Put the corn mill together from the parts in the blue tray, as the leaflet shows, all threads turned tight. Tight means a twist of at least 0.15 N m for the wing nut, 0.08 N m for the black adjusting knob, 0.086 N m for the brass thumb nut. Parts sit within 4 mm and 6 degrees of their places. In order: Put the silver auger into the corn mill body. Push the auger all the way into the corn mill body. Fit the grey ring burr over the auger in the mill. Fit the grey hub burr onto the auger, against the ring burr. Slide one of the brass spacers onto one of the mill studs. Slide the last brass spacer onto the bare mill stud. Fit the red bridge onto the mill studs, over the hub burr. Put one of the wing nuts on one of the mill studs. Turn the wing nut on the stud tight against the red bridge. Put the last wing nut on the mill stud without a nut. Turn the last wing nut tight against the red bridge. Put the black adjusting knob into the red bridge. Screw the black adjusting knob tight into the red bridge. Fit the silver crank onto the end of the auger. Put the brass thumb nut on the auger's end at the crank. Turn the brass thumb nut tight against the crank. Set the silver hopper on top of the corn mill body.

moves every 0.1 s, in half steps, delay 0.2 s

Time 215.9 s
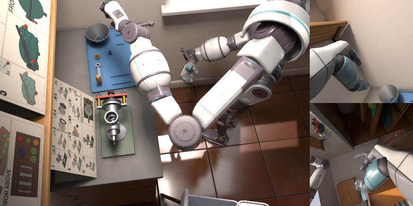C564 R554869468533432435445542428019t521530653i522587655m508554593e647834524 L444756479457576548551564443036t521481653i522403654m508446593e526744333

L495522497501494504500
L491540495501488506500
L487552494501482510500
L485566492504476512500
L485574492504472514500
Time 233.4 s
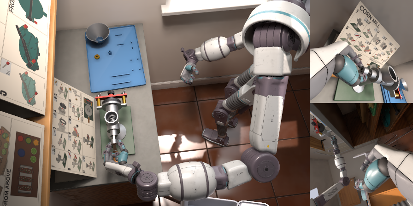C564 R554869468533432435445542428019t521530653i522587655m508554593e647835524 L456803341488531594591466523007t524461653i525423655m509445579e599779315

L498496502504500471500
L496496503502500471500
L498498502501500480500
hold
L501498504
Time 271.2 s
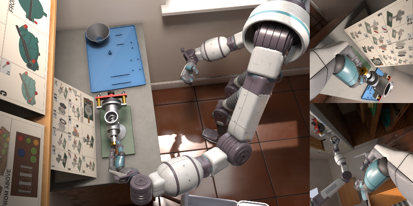C564 R554869468533432435445542428019t521530653i522587655m508554593e647834524 L457804339482507598554417515012t522464653i523420656m509444579e583804338

L498500512t502490498i502511497
L498500512t502489498i502512497
L497500510t502487497i502513497m500500499
L500500500i502514496
hold
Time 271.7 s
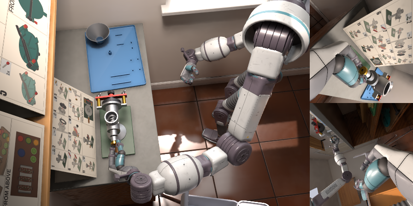C564 R554869468533432435445542428019t521530653i522587655m508554593e647834524 L457804341482507598555418515010t522464653i523421655m509444579e584805339

Li502513496
Lt502486496
hold
hold
L498500502499500508500
L498500502497500523500t502489497i502512497
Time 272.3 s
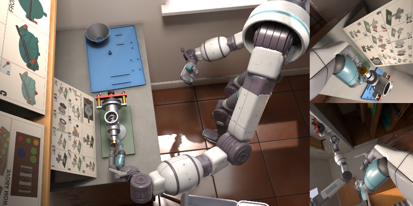C564 R554869468533432435445542428019t521530653i522587655m508554593e647834524 L457804341482507598555418515010t522463653i523421655m509444578e583804339

L498500502495500533500t502487497i502513497
L498500502495500537500
L498500502496500539500i502514496
L498500502496498539500
L498498502496498531500
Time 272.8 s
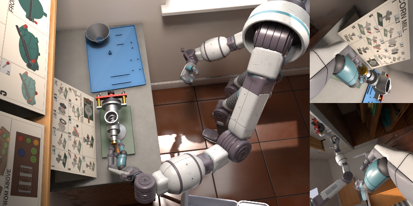C564 R554869468533432435445542428019t521530653i522587655m508554593e647834524 L456804341482506598572433517010t522463653i523421655m509444578e586811346

L498498502498500516500
hold
hold
L500498500
L501498496
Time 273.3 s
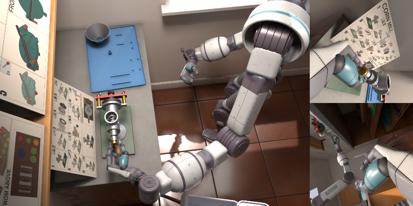C564 R554869468533432435445542428019t521530653i522587655m508554593e647834524 L456804341480505598583447519010t521463653i523421655m509444578e586814350

L501498496
L501498494
hold
hold
hold
L500500500
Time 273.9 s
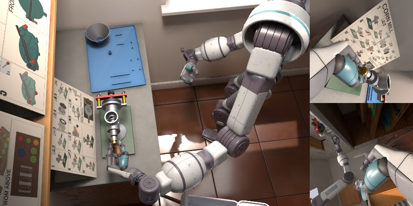C564 R554869468533432435445542428019t521530653i522587655m508554593e647834524 L456804340480505598583447519010t521463653i523421655m509444578e586813350

hold
hold
hold
L500500500
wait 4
Lt502493498i501508498
Lt500499500i500501500
Lt500501500i500499500
hold
Lt500501500i500499500
hold
Lt500504500i499496500
Lt500507500i499494499m500501506
Lt500505500m500502509
